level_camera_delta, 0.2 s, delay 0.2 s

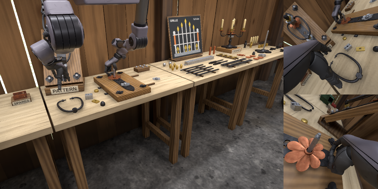R -252 459 1326, -6 100 -2, -95 -7 -29, 0, tips 16 40 103, 21 51 105, 5 43 68, -11 40 60, -27 38 55. L -423 349 895, 0 100 0, 6 0 -100, 96, tips 15 12 123, 26 -105 124, 5 -106 125, -16 -106 122, -40 -102 103. Base. Camera 1323, -1 43 90, 100 3 0

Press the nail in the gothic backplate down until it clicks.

R498483503499500499504t500492505i501510505m500500506r500500506l500499505 L500500498500500500500 B500500500
